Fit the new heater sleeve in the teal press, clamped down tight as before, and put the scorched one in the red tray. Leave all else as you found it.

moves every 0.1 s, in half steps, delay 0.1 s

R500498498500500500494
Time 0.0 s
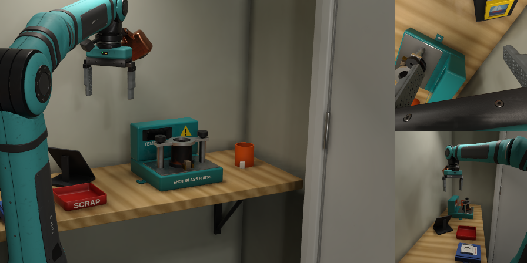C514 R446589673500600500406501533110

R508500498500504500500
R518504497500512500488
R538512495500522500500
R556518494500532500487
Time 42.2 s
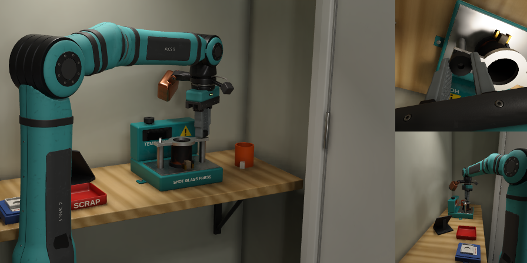C514 R507618686500600500462500408027

R500498498500362500500
R502498498500362500500
R502498498500368500500
R502498500500406500500
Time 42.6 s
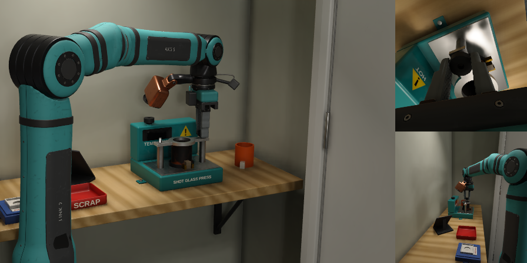C514 R507618686500600500542500409027

R502498500500456500512
R500498500500526500500
R500498498500582500500
R498496498500616500500
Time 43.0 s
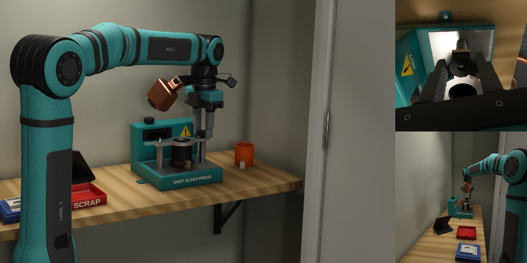C514 R508618686500600500558500419039

R498496498500628500500
R498498498500630500500
R498498498502632500500
R498498498502632500500
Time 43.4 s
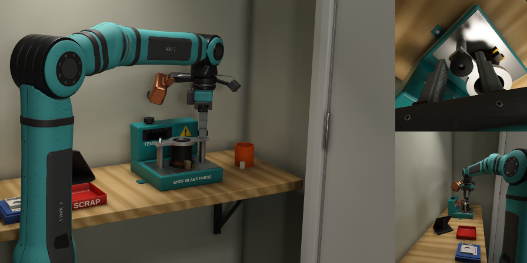C514 R507618686500600499487499401039

R498498498502630500500
R498498498500630500500
R498498498500630500500
R498496498500630500500
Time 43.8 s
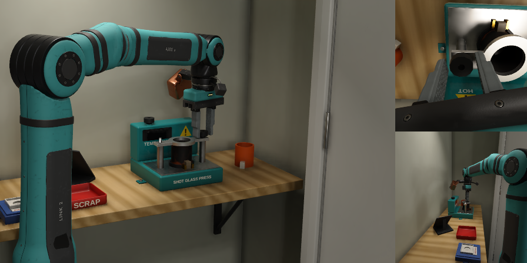C514 R507618686500600500421500439039

R498498498500630500500
R498498500500630500500
R498498500500630500500
R498498500500632500500
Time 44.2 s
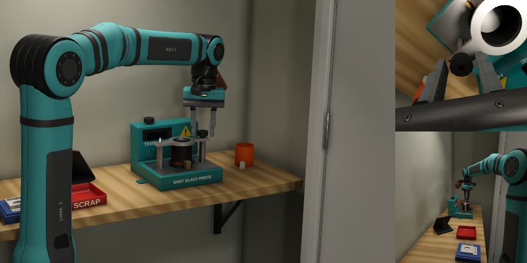C514 R507618686499600500401499512039

R498496498500632500500
R500498498500630498500
R500498498498630498500
R498498498498630500500
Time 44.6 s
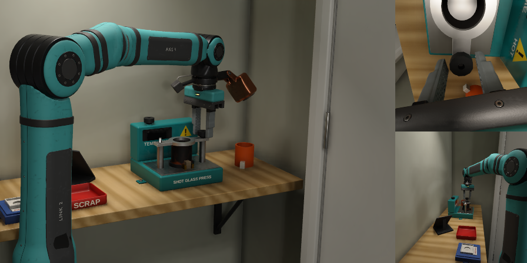C514 R507618686500600500438500579039

R498498498500630500500
R498496498500630500500
R498496498500630500500
R498498500498632500500
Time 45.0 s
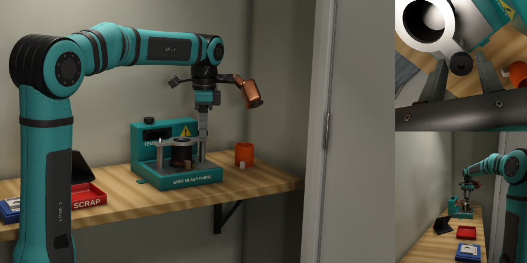C514 R507618686500600500511500599039

R498498500498632502500
R498498500498630502500
R498498498500630500500
R498498498500630500500
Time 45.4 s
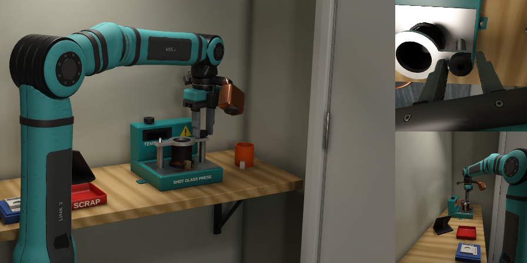C514 R507618686500600500578500563039

R498498498500630500500
R500498498500630502500
R500498498500624502500
R498498498500588502500
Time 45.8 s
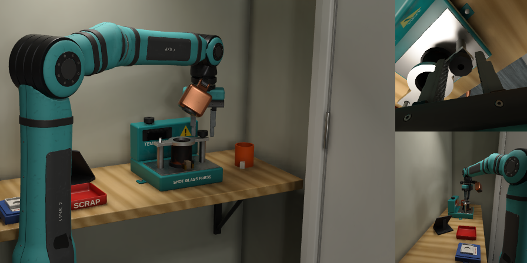C514 R507618686500600500599500490039

hold
R498498500500514500500
hold
hold
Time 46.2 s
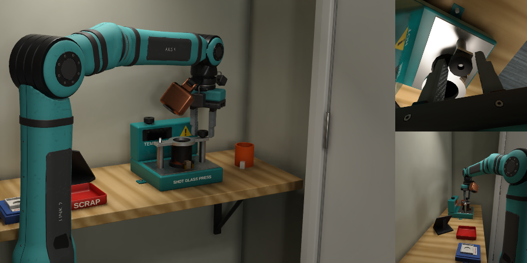C514 R507618686500600500592500461039

hold
R498496498500452500478
R498496498500406500500
R498496498500372500500
R500498498500362500500
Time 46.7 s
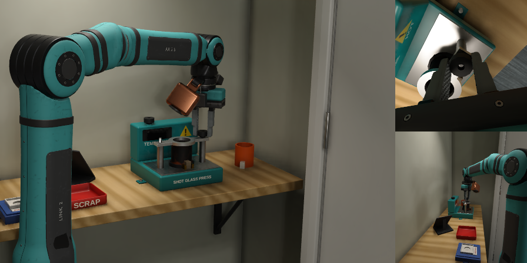C514 R507618686500600500599500483028

R500498498500360500500
R500498498500360500500
R500498498502360498500
R500498498502360498500
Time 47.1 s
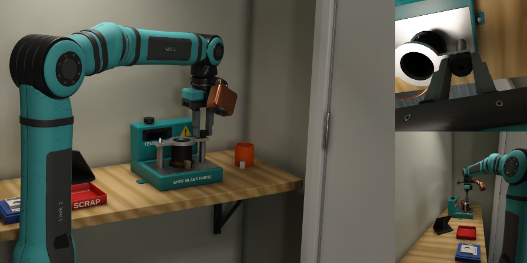C514 R507618686500600500579501561028

R500498498502360500500
R500498498502360500500
R500498498502360500500
R500498498502360498500
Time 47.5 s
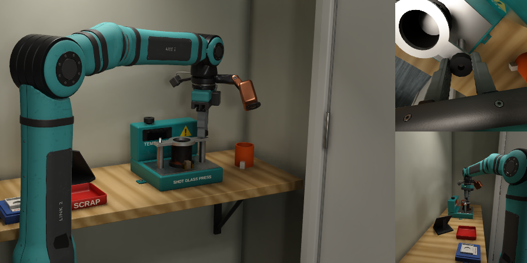C514 R507618686499600499508501600028

R500498498502360498500
R500498500502360500500
R500498500502360500500
R500498500502360500500
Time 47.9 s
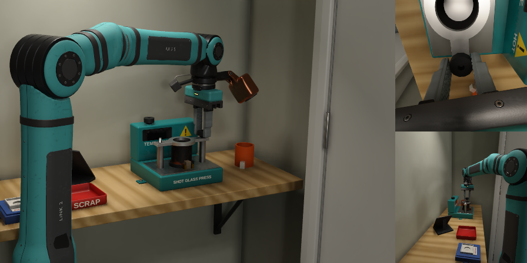C514 R507618686500600499431501573028

R500498500502360500500
R500498500502362500500
R500498500502362502500
R500498500502360502500
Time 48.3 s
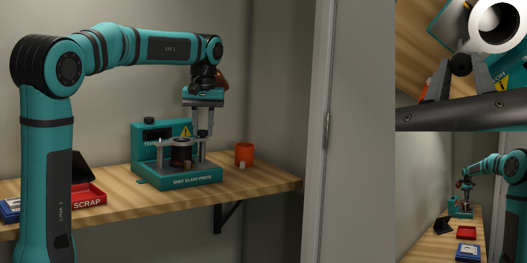C514 R507618686501600499400501498028

R500498500502360502500
R500498500502360502500
R498498500502360502500
R498498500500360502500
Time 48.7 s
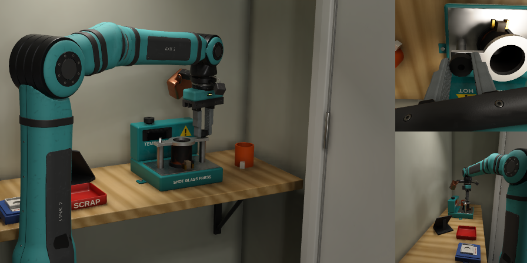C514 R507618686501600500434500425028

R498498500500360500500
R498498498500360500500
R498498498500360500500
R498498498500368500500
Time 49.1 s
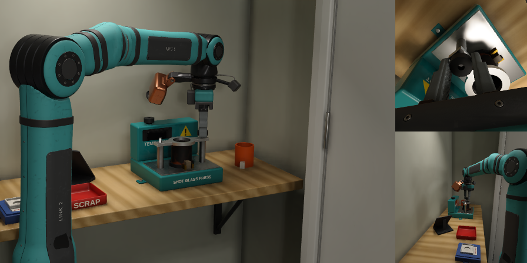C514 R507618686500600500512500401028

R498498498500406500500
R498498498500456500511
R498498498500526500500
R498498498500580500500
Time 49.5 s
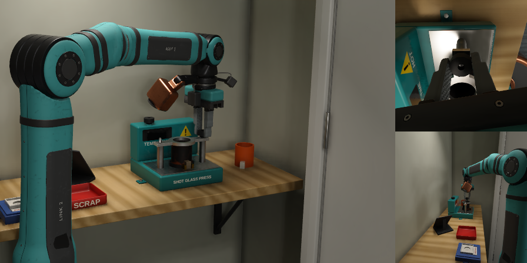C514 R507618686500600500566500425036

R498498498500616500500
R498498500500628500500
R500496498500630500500
R500496498500632500500
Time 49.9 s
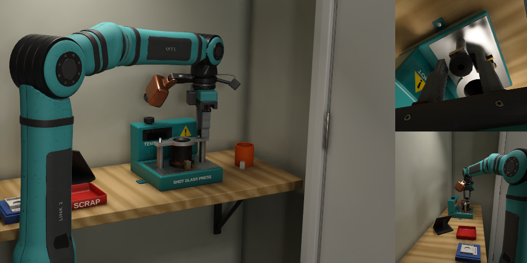C514 R507618686500600500516500401039

R500496498500632500500
R498498498500632500500
R498498500500630500500
R498498498502630500500
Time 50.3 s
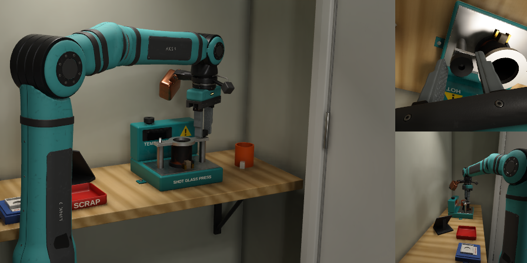C514 R508617686500600499442499419039

R498498498502630500500
R498498498500630500500
R498498498500630500500
R498498500498630500500
